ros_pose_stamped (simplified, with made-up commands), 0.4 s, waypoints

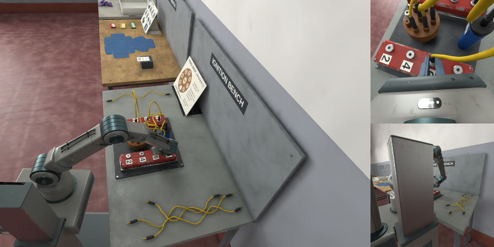R 344 -451 125, 54 39 -75, 59 -81 1, 13. Base. Camera -518 -511 1210, 70 -8 -71, -3 -100 9
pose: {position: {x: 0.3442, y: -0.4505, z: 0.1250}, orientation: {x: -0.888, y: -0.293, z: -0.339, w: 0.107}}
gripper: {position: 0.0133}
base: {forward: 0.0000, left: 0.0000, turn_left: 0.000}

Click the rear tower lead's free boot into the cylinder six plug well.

pose: {position: {x: 0.3439, y: -0.4500, z: 0.1166}, orientation: {x: -0.888, y: -0.293, z: -0.339, w: 0.106}}
gripper: {position: 0.0000}
